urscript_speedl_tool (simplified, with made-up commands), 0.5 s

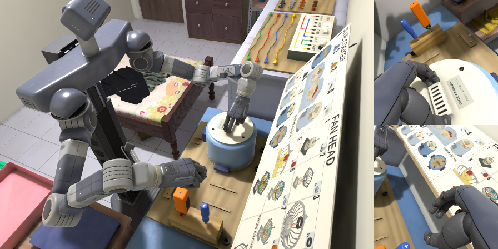R -51 650 412, 32 94 12, 88 -35 32, 30, tips 15 24 125, 24 70 125, 6 69 125, -10 40 66, -22 39 60. L 105 802 776, -13 99 6, 42 0 91, 60, tips 15 -10 125, 24 -85 125, 7 -85 125, -10 -42 56, -22 -42 51. Base. Camera 1003, -7 71 70, 99 10 0

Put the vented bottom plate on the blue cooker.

right: speedl(in_tool([0.000, 0.000, 0.000, 0.00, 0.00, 0.00]), a=5)
right: rq_move(174)
right: set_thumb([0.000, 0.000, 0.000])
right: set_index([0.000, 0.000, 0.000])
right: set_middle([0.000, 0.000, 0.000])
right: set_ring([0.000, 0.000, 0.000])
right: set_little([0.000, 0.000, 0.000])
left: speedl(in_tool([-0.003, 0.001, 0.009, -0.01, -0.01, 0.02]), a=5)
left: rq_move(135)
left: set_thumb([0.000, 0.000, 0.000])
left: set_index([0.000, 0.000, 0.000])
left: set_middle([0.000, 0.000, 0.000])
left: set_ring([0.000, 0.000, 0.000])
left: set_little([0.000, 0.000, 0.000])
set_base([0.000, 0.000, 0.000])
